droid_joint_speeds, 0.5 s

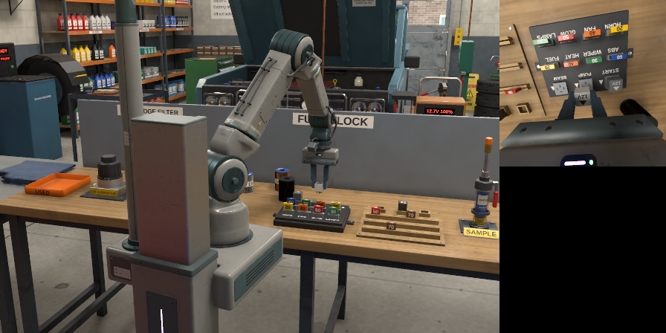R joints 26 35 20 103 -17 46 -3, 556 -95 94, -1 -1 -100, -10 99 -1, 27. Torso joints 544. Base. Camera -1037 -627 615, 86 43 -27, 44 -90 0

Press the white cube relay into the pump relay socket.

[-0.01, 0.02, 0.00, 0.04, -0.03, -0.07, -0.04, 1.00, 0.000, 0.000, 0.000, 0.000]
